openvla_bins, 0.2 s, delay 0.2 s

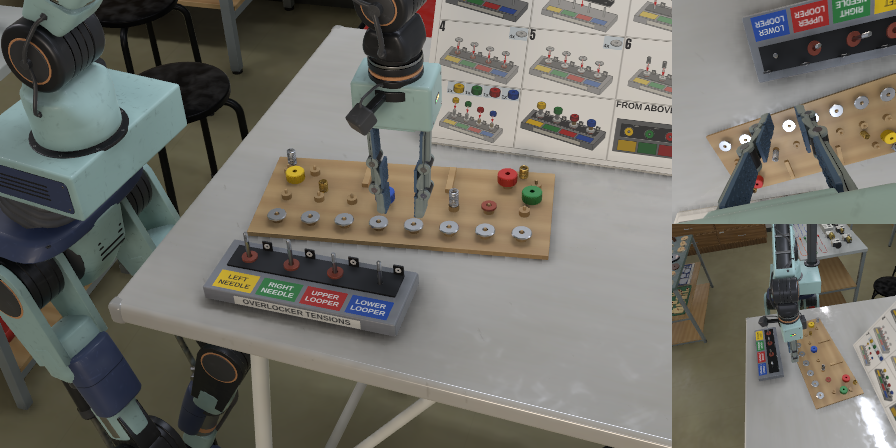R 83 -34 1249, 8 77 63, -96 -12 27, 35. Base. Camera 870, -8 -77 -63

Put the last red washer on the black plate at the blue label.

157 121 145 128 125 125 65 128 128 128
